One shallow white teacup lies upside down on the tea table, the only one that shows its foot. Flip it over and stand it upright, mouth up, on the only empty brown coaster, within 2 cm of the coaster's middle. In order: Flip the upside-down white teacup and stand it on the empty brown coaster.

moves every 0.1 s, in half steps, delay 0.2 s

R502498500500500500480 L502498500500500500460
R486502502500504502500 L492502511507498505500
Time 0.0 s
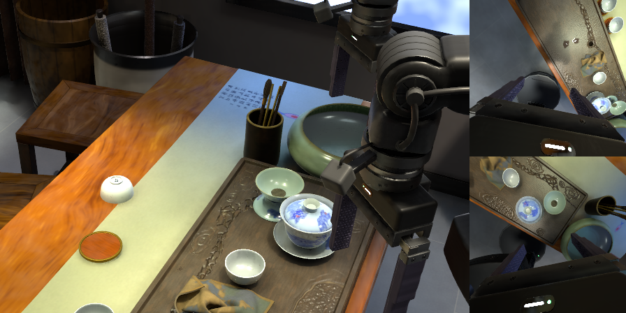C536 R559653499500600500462500593110e643573494 L546647395500600500462500593110e630574381

R464508506500508502500 L475506532516496512500
R441512509501512504500 L461510547523494517500
R419516513501516506500 L454512554527492520500
R411518514501520508500 L452510556530492522500
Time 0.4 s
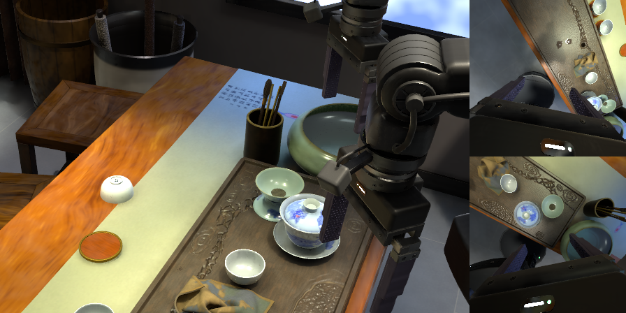C536 R551655500499600500467500595094e635572495 L541648402493599510460488591100e629574381

R409520514501520508500 L452510556530492522500
R409520514499520508500 L453510558530492522500
R407518517500520510500 L453510558530492522500
R407518517502520510500 L453508558532492521500
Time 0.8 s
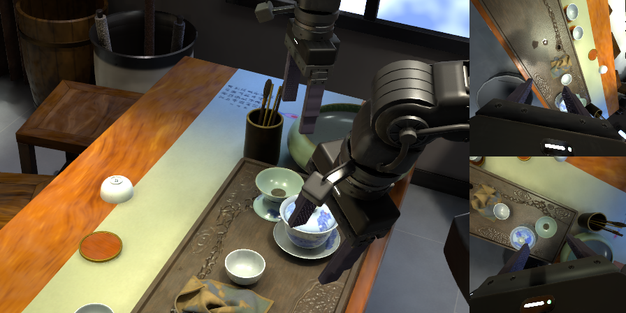C536 R534659503495600501480498598090e621571497 L531651413479594528458466584070e628574379

R409518514501520508500 L452506556532494521500
R409520514501520508500 L452506556530492524500
R409522516502520510500 L452506556530492524500
R411524516502520510500 L454506556530492522500
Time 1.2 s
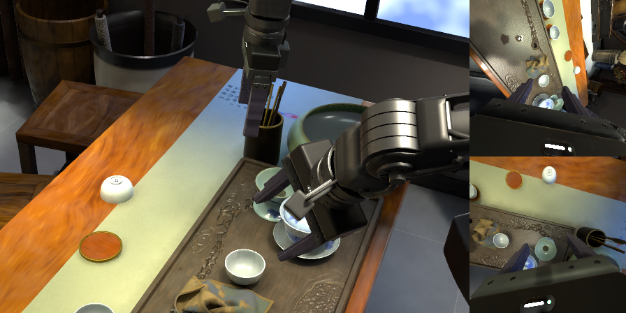C536 R513664507491600502495498600090e603574500 L520653426463581546461442571070e626576377

R413526516501520508500 L454506554530492522500
R413532516501520508500 L454506554530492522500
R415536516502520510500 L454506554530492522500
R427534512501516508500 L459502547527492520500e444558440
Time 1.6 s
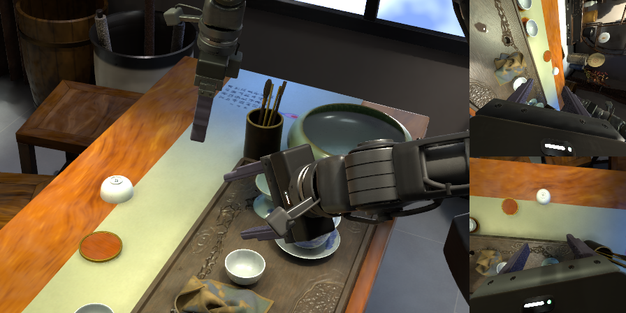C536 R493670510487599504511497599090e586582501 L509655438449562559468422554070e620580373

R443530509501514506500 L468502538523494517500e447570432
R455528507501512508500 L475504534519496515500
R455530507501512508500 L475504534519496515500
R453536508501512506500 L471496531521496515500
